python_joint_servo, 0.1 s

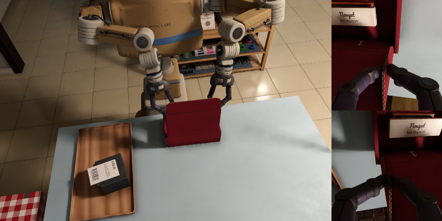R joints 110 -2 -101 81 -70 2 87, 470 -7 185, 32 15 -93, 2 99 17, 0, tips 0 -5 145, 0 8 146. L joints 108 36 -99 106 -73 -2 74, 470 208 185, 33 -15 -93, -2 99 -17, 0, tips 0 6 145, 0 -7 146. Torso joints 491. Base. Camera 1204 0 1054, -65 0 -76, 8 99 -7
right.servo_j([1.918, -0.026, -1.770, 1.422, -1.218, 0.034, 1.527])
right.gripper.move(0.000)
right.move_thumb(0.000, -0.005, 0.145)
right.move_index(0.000, 0.008, 0.146)
left.servo_j([1.892, 0.625, -1.723, 1.846, -1.268, -0.032, 1.283])
left.gripper.move(0.000)
left.move_thumb(0.000, 0.006, 0.145)
left.move_index(0.000, -0.007, 0.146)
torso.move(0.491)
base.move(0.000, 0.000, 0.000)

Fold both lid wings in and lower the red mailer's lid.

right.servo_j([1.926, -0.040, -1.785, 1.521, -1.201, -0.048, 1.721])
right.move_thumb(0.000, 0.014, 0.133)
right.move_index(0.000, -0.023, 0.126)
left.servo_j([1.921, 0.626, -1.780, 1.962, -1.217, -0.108, 1.477])
left.move_thumb(0.000, -0.014, 0.133)
left.move_index(0.000, 0.024, 0.126)
